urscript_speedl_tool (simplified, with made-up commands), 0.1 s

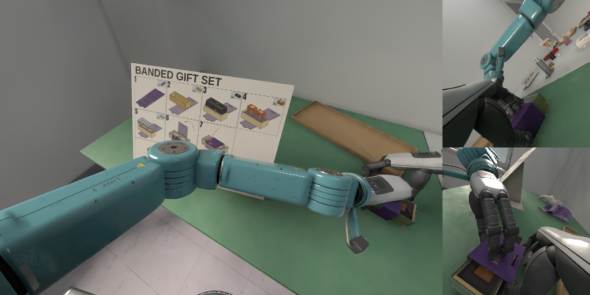R 413 399 212, -23 94 -25, -76 -1 65, 24, tips 16 20 106, 16 74 107, 6 44 74. L 375 379 171, 53 84 13, -82 54 -17, 42, tips 15 -18 124, 21 -75 125, 4 -76 125. Base. Camera 415, 0 74 67, 100 0 0

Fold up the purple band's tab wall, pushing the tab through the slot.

right: speedl(in_tool([0.000, 0.000, 0.000, 0.00, 0.00, 0.00]), a=5)
right: rq_move(187)
right: set_thumb([0.000, 0.000, 0.000])
right: set_index([0.000, 0.000, 0.000])
right: set_middle([0.000, 0.000, 0.000])
left: speedl(in_tool([0.000, 0.000, 0.000, 0.00, 0.00, 0.00]), a=5)
left: rq_move(152)
left: set_thumb([0.000, 0.000, 0.000])
left: set_index([0.000, 0.000, 0.000])
left: set_middle([0.010, 0.007, 0.012])
set_base([0.000, 0.000, 0.00])
